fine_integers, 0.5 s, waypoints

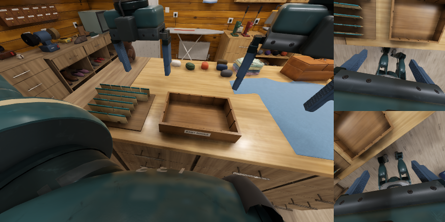R 351 -37 330, 0 0 -100, 0 -100 0, 110. L 319 243 321, 8 -5 -100, 23 -97 7, 110. Base. Head 32 46. Camera 98 42 457, 59 36 -72, 52 -85 0
35060,-3728,32958,-31397,19,1,11000,31937,24348,32141,30612,3553,1186,11000,0,0,0,5510,8006

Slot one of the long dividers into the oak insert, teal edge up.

35049,-3726,32984,-31401,16,-4,11000,35558,36727,34061,27030,10821,2757,11000,-10,-5,4,5507,8005
